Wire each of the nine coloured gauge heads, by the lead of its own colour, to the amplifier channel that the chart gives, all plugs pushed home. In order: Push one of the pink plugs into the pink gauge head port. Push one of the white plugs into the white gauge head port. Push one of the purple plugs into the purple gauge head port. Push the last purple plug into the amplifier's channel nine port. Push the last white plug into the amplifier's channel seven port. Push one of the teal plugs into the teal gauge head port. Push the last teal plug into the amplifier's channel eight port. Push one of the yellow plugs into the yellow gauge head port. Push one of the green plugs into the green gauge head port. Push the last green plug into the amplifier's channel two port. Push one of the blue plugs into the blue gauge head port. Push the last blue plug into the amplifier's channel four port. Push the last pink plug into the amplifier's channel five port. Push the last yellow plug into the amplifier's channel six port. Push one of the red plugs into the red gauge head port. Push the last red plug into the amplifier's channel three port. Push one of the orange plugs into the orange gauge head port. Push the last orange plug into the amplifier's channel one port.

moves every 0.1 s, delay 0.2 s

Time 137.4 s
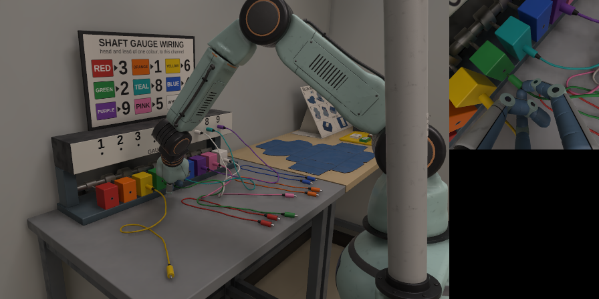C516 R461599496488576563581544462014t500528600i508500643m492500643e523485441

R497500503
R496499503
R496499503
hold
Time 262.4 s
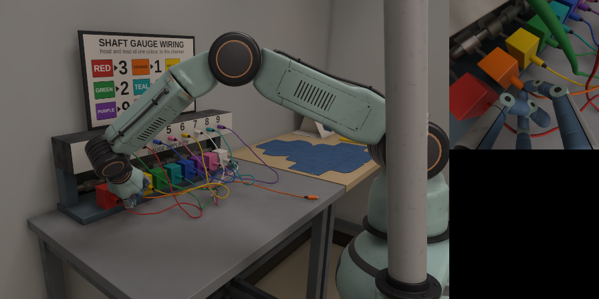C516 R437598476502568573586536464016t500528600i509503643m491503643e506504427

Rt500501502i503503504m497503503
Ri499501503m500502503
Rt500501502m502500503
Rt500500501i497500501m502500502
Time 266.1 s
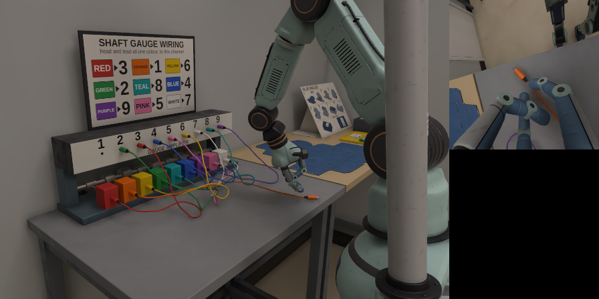C516 R560600499550587502413550497026t500528602i515509647m485509646e554471460

hold
R500500501500501500500
R503503502500507500500
R507507503500512500500
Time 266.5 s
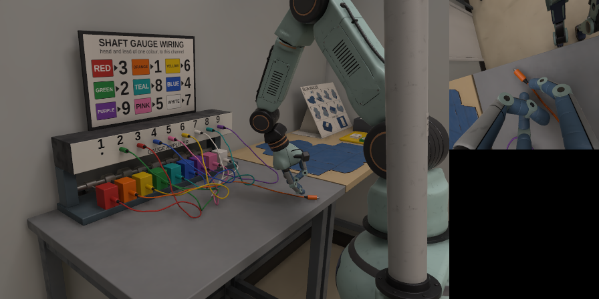C516 R561601499550587502413550497026t500528602i515509647m485509646e554472460

R509510502500509500500
R508510500
R505509499
R502507499
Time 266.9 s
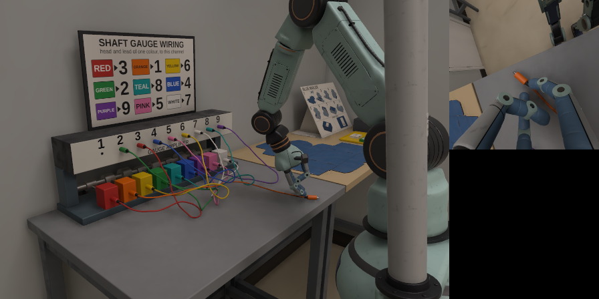C516 R563603500550587496413550506026t500528602i515509647m485509646e554474464

R501507500
R500507500
R500505500
Ri500503500m499502501
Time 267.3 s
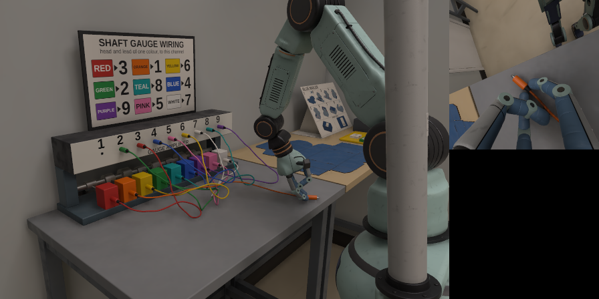C516 R565607499550587496414550507026t500528602i515509647m485509646e553476466

Ri500505501m499504502
Ri500508502m498506503
Ri490500500m509499500
Ri484494491m516494491
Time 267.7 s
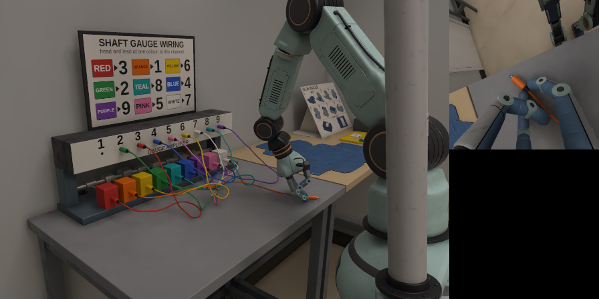C516 R565608499550587496414550507024t500528602i515506646m486506646e553476467

Ri487494492m514494491
Ri492498494m510497493
Ri493501497m509501496
Rt500500499m508502497
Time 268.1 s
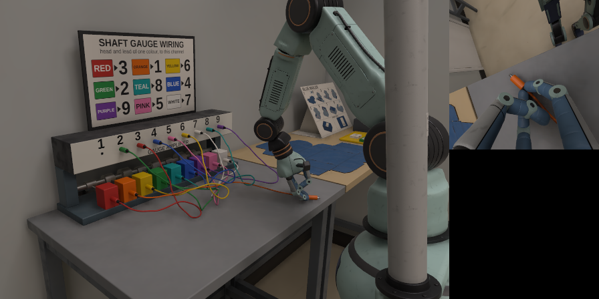C516 R565608499550587496414550507015t500528602i509503643m491503643e553477467

hold
hold
hold
hold
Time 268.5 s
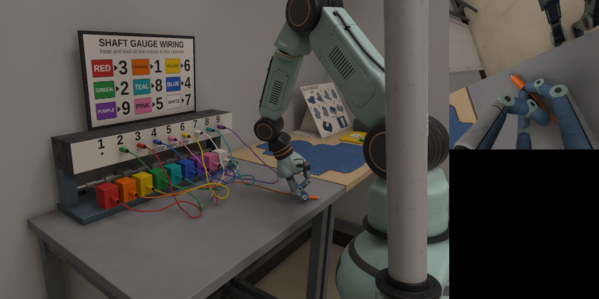C516 R565608499550587496414550507016t500528602i509505644m492504643e553477467

hold
Rt500500501i489494495m511495495
Rt500500498i486493490m514493490
hold
Ri487497491m514497491
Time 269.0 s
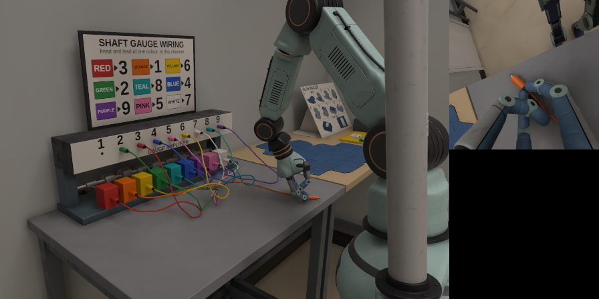C516 R565608499550587496414550507016t500528602i509504644m491504644e553477467

Ri488499494m513500493
Rt500500501
Ri487500494
hold
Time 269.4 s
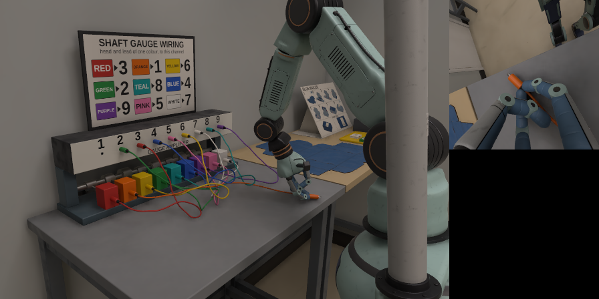C516 R565608499550587496414550507014t500528599i509500642m492499642e553477467

hold
R499491500
R497480500500499500500
R493468497500495500500
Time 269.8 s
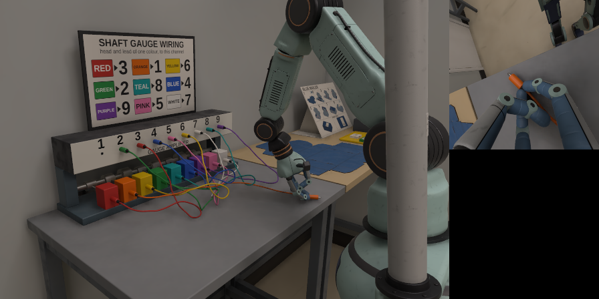C516 R565608499550587496414550507014t500528601i509501642m492500642e553477467

R489459492500490500500
R481454486500484500500
R474454480500479499500
R468458476500475499500
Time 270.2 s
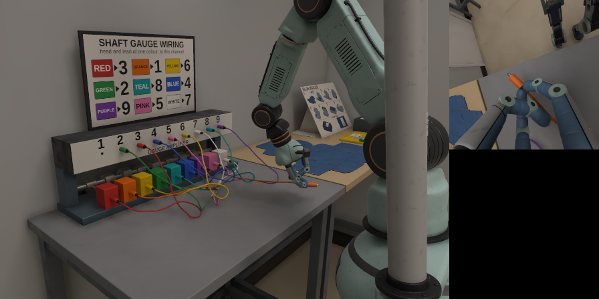C516 R562595498549587500413549501014t500528600i509501642m492500642e557468457

R465464473500474500500
R462469471499473500500
R460474470499473499500
R457477470499472499500
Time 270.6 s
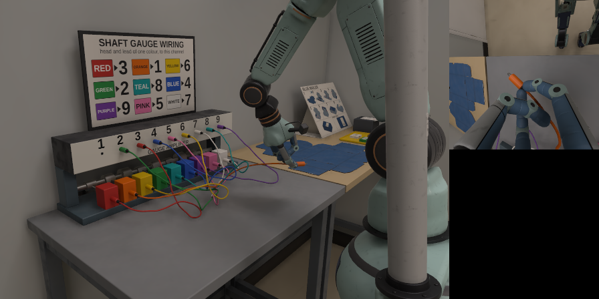C516 R549577488546587518419550470014t500528600i509501642m492500642e563458438

R456481471499472500500
R455484472499472500500
R454487472499472500500
R452489474498472498500
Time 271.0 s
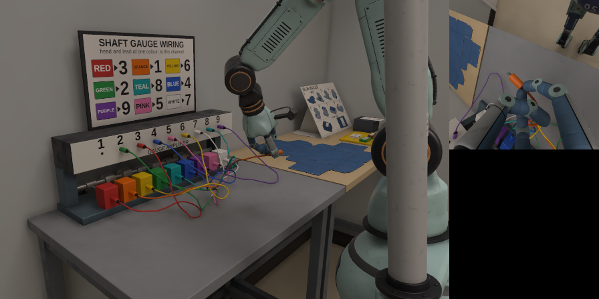C516 R531567476536586535438551440014t500528601i509501642m492500642e568455428

R452492476497472496500
R450494477497471494500
R449495478497471492500
R450497481498472491500
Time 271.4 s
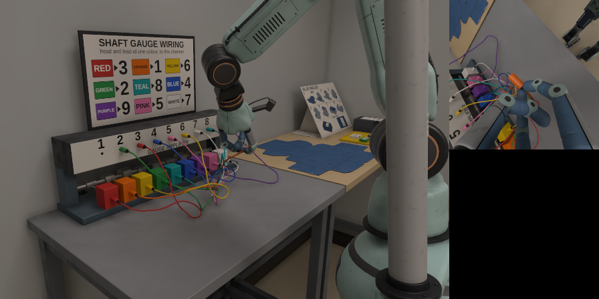C516 R513562466523586545465551421014t500528600i509501642m492500642e565455425

R448498483499472490500
R449500486500473489500
R447502488501473489500
R446504492503473490500
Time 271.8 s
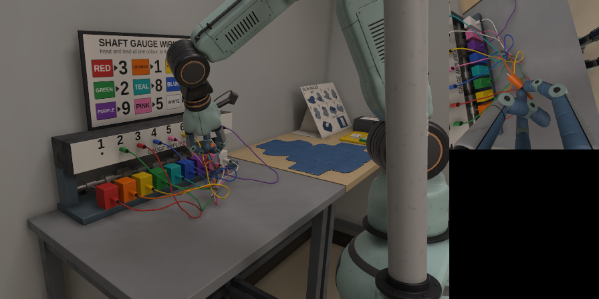C516 R488559456513585551513550414014t500528601i509502642m492500642e553459424

R446505496504474491500
R445506501504474491500
R444508507505474493500
R445510514505475495500
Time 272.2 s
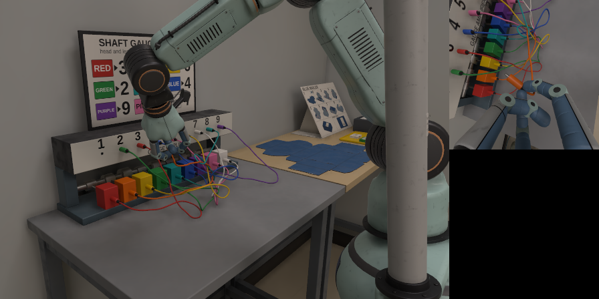C516 R465560452505581558553547430014t500528600i509501642m492500642e537467421

R447511520504478496500
R454510524503486498500
R462509525502494500500
R471507522
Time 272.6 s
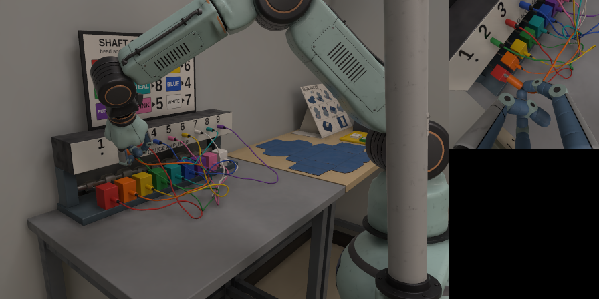C516 R440564457492577563579543457014t500528600i509501642m492500642e524478421

R480505517500499502500
R490503509
hold
hold
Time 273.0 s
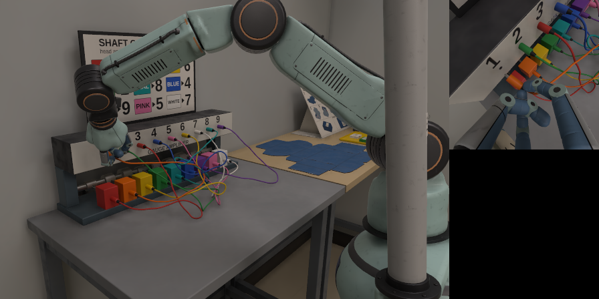C516 R427567465489577563582543462014t500528601i509501642m492500642e516488424

hold
R497500503497504497500
R495500505495507494500
R494501505496505495500
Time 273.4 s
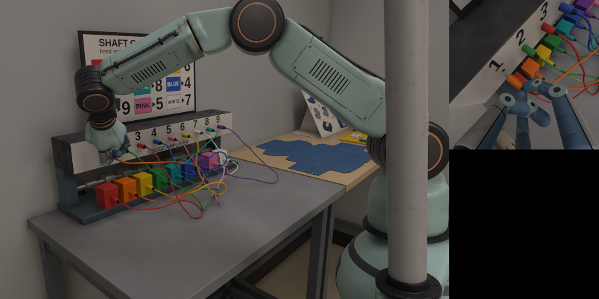C516 R426567466488576563581544462014t500528600i509501642m492500642e515489424

R496500503
R497499503
R497499503
R497501502
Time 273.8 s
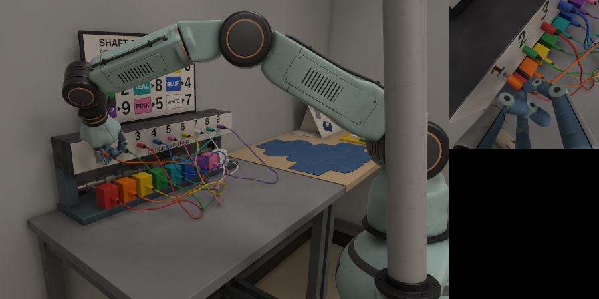C516 R425567468497580560581537455014t500528601i509501642m492500642e511496425

R498500501
hold
hold
R497499503
